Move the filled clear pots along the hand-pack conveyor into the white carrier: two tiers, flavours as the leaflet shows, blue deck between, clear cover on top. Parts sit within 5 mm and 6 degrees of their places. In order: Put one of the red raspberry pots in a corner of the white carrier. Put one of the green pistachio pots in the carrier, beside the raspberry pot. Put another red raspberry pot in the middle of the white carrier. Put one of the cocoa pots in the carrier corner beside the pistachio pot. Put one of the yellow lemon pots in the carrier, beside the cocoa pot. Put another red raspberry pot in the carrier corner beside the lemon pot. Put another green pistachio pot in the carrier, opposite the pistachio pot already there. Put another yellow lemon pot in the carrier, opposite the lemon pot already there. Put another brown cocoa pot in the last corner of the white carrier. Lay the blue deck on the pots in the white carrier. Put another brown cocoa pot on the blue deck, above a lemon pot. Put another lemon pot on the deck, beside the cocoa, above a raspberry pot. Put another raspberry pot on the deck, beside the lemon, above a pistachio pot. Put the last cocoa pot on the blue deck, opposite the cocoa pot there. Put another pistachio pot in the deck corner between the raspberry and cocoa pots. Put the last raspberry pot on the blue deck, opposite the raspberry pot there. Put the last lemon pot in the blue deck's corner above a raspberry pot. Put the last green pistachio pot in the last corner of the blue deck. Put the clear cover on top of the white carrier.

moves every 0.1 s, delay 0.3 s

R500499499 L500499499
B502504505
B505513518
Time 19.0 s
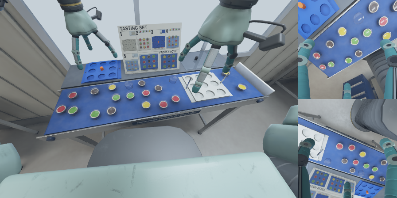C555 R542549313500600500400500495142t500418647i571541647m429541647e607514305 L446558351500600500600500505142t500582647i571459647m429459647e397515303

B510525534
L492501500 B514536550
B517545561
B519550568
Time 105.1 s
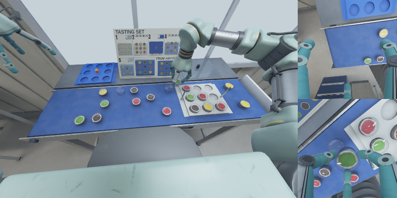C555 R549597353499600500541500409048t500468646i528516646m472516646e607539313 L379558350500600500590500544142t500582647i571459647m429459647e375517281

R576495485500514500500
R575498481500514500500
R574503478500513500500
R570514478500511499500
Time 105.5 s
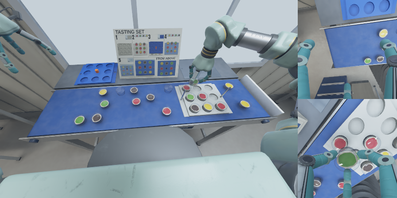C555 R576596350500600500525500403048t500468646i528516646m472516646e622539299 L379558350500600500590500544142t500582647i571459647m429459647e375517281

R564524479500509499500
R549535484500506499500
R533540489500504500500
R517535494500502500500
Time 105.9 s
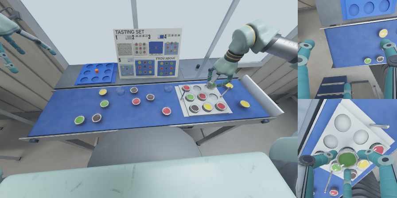C555 R597601343500600500513500401048t500468646i528516646m472516646e633542284 L379558350500600500590500544142t500582647i571459647m429459647e374517281

R507526496
R502515498
hold
hold
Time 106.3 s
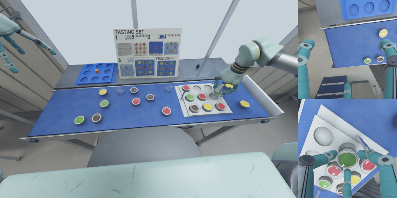C555 R603612341500600500511500401048t500468646i528516646m472516646e636547278 L379558350500600500590500544142t500582647i571459647m429459647e374517281

hold
hold
hold
hold
R499498499
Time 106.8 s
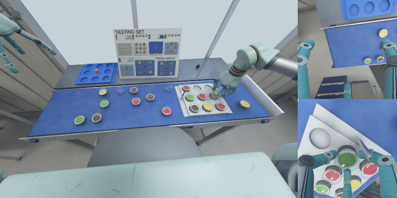C555 R603613341500600500511500401048t500468646i528516646m472516646e637548278 L379558350500600500590500544142t500582647i571459647m429459647e375517281

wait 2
R499500499
R498502500
R498504500
R499505500
R499505499
R500506499
R500505499
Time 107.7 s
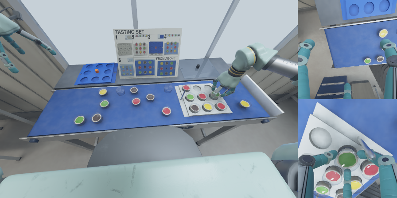C555 R603614341500600500511500401048t500468646i528516646m472516646e636548279 L379558350500600500590500544142t500582647i571459647m429459647e375517281

R500504499
hold
hold
hold
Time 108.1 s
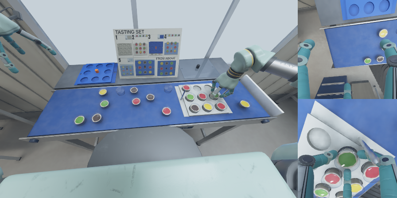C555 R603616341500600500511500401048t500468646i528516646m472516646e636549279 L379558350500600500590500544142t500582647i571459647m429459647e374517281

hold
Rt500506499i492495498m508496498
R500498499t500499500i499500500m501500500
Rt500499500i501501500m499501500
R500497499t500498500i502501500m498501500
R500493499t500497500i503502500m497502500
R500487499t500492500i507504500m493504500
R500475499t500488500i510506500m490506500
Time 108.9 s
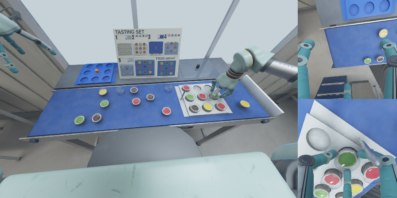C555 R603617341500600500511500401052t500466646i529517646m471517646e636549279 L379558350500600500590500544142t500582647i571459647m429459647e375517281

R501463499
R503448501
R506439503
R514438508
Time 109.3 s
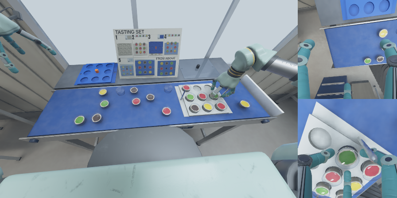C555 R603612341500600500511500401069t500457646i537521646m463521646e636547279 L379558350500600500590500544142t500582647i571459647m429459647e374517281

R522446513
R532466520
R540487525
R547509529
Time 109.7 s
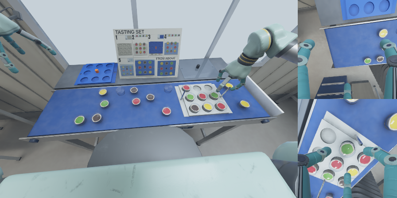C555 R606595343500600501511501401077t500453646i540523646m460523646e636541279 L379558350500600500590500544142t500582647i571459647m429459647e375517282

R551524531
R551535531
R549541529
R539543523
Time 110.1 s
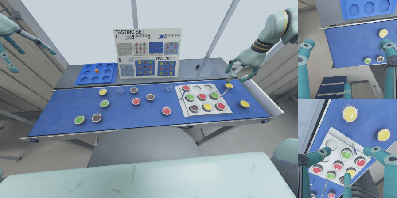C555 R618591351499600500511500401077t500453646i540523646m460523646e634540283 L379558350500600500590500544142t500582647i571459647m429459647e375517282

R529542516
R516535509
R508525504
R502514501
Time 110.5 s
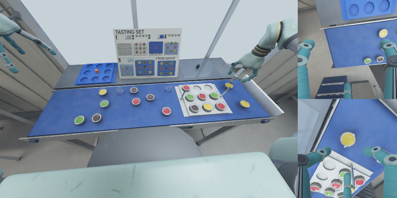C555 R633603359499600499511500401077t500453646i540523646m460523646e630545289 L379558350500600500590500544142t500582647i571459647m429459647e374517281

hold
hold
hold
R500499498
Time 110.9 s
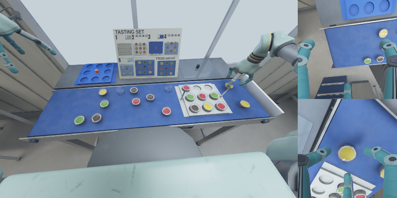C555 R636612361500600500511500401077t500453646i540523646m460523646e630548290 L379558350500600500590500544142t500582647i571459647m429459647e374517281

hold
R500500498t500504500i497498500m503498500
R500505499t500512500i490494500m510494500
R499511499
R499515499t500511500i490494500m510494500
R499515499t500506499i492495499m508495499
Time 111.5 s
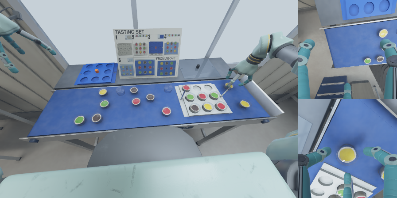C555 R636613361500600500511500401070t500457646i537522646m463522646e630548290 L379558350500600500590500544142t500582647i571459647m429459647e374517281

R499510499t500502500i498499500m501499500
R500506499t500505499i494497499m506496499
Rt500512497i485492495m515492495
Rt500518493i477487490m524487490
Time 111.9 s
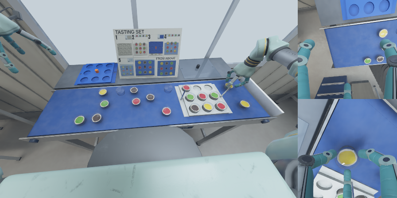C555 R636617361500600500511500401051t500467646i529517646m470517646e629550291 L379558350500600500590500544142t500582647i571459647m429459647e374517281

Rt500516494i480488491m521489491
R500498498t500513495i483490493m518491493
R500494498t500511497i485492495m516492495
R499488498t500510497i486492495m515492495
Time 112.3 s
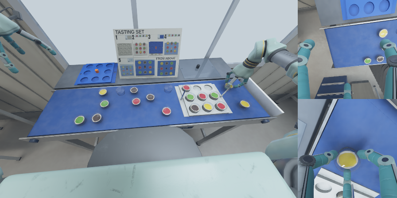C555 R636618361500600500511500401047t500469646i528516646m472516646e629551291 L379558350500600500590500544142t500582647i571459647m429459647e374517281

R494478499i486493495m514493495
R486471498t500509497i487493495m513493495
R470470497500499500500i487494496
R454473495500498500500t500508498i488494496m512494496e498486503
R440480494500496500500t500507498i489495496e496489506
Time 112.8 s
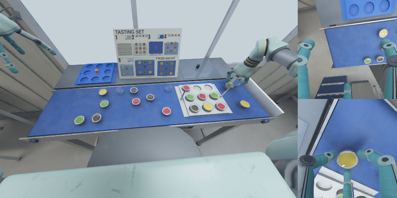C555 R634613361500600500511500401047t500469646i528516646m472516646e630549290 L379558350500600500590500544142t500582647i571459647m429459647e374517281

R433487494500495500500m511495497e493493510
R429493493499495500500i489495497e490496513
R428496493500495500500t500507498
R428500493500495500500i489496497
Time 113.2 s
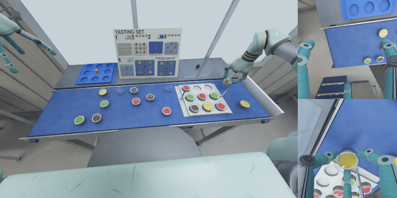C555 R621607361500600500513500401048t500469646i528516646m472516646e630545290 L379558350500600500590500544142t500582647i571459647m429459647e374517281

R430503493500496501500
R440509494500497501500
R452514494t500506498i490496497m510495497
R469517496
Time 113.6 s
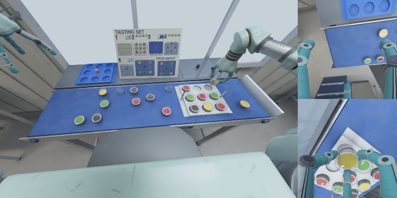C555 R599606359501600500519500402048t500469646i528516646m472516646e626545295 L379558350500600500590500544142t500582647i571459647m429459647e375517281

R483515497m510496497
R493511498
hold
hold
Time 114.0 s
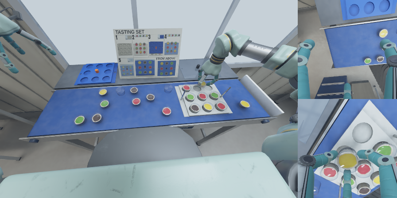C555 R584611358500600500521500402048t500469646i528516646m472516646e623547300 L379558350500600500590500544142t500582647i571459647m429459647e375517281

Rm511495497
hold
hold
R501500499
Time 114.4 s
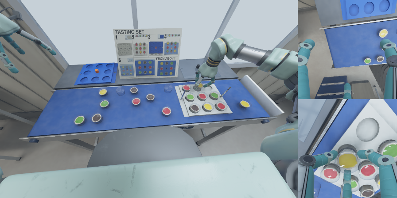C555 R583613358500600500521500402048t500469646i528516646m472516646e623548300 L379558350500600500590500544142t500582647i571459647m429459647e374517281

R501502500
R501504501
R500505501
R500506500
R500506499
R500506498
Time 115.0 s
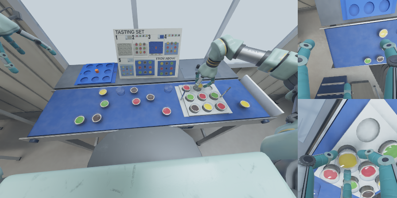C555 R583614359500600500521500402048t500469646i528516646m472516646e622549300 L379558350500600500590500544142t500582647i571459647m429459647e374517281

R500505498
R500504499
hold
hold
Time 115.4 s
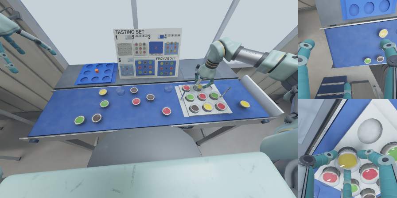C555 R583616359500600500521500402048t500469646i528516646m472516646e622550300 L379558350500600500590500544142t500582647i571459647m429459647e375517281

hold
hold
Rt500503499i494498498m506498498
R500498498t500499500i499500500m501500500
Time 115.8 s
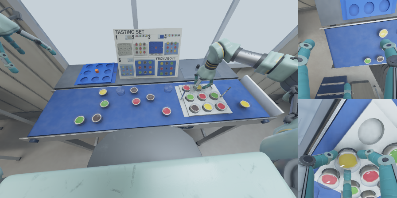C555 R583617359500600500521500402050t500468646i529517646m471517646e622550300 L379558350500600500590500544142t500582647i571459647m429459647e375517281

Rt500498500i501501500m499501500
R500497499t500497500i502501500m498501500
R501493499t500496500i503502500m497502500
R499488499t500492500i507504500m493504500
R493479498t500488500i510506500m490506500
R484473498
R467473497500499500500
R451478496
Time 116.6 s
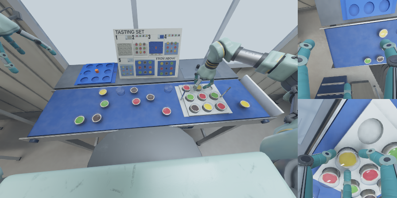C555 R583615359500600500520500402061t500462646i533519646m467519646e622549300 L379558350500600500590500544142t500582647i571459647m429459647e374517281

R438485495t500499500
R431491494500499500500t500499501
R428496494
R427499494499498500500
